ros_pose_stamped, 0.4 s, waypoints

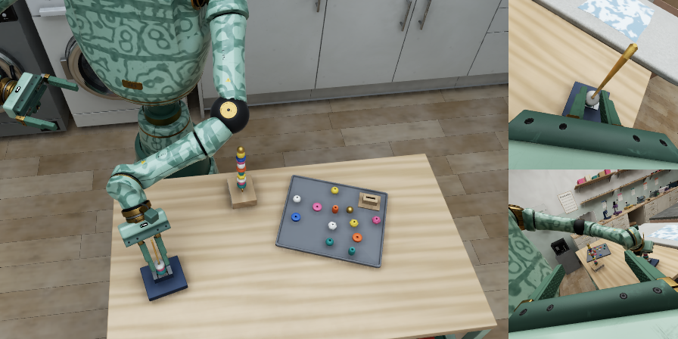R 344 -83 317, 2 100 -7, 99 -3 -14, 110. L 588 218 97, 52 46 -72, 67 -75 0, 24. Base. Camera 1075 565 1204, -59 -14 -80, -23 97 0
right_pose: {position: {x: 0.3445, y: -0.0826, z: 0.3173}, orientation: {x: -0.558, y: -0.474, z: -0.453, w: 0.509}}
right_gripper: {position: 0.1100}
left_pose: {position: {x: 0.5883, y: 0.2184, z: 0.0965}, orientation: {x: -0.867, y: -0.331, z: -0.349, w: 0.131}}
left_gripper: {position: 0.0237}
base: {forward: 0.0000, left: 0.0000, turn_left: 0.000}

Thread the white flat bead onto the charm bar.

right_pose: {position: {x: 0.3448, y: -0.0826, z: 0.3167}, orientation: {x: -0.558, y: -0.473, z: -0.453, w: 0.509}}
left_pose: {position: {x: 0.5883, y: 0.2184, z: 0.0965}, orientation: {x: -0.867, y: -0.332, z: -0.348, w: 0.134}}
left_gripper: {position: 0.0462}
base: {forward: 0.0002, left: -0.0002, turn_left: 0.000}
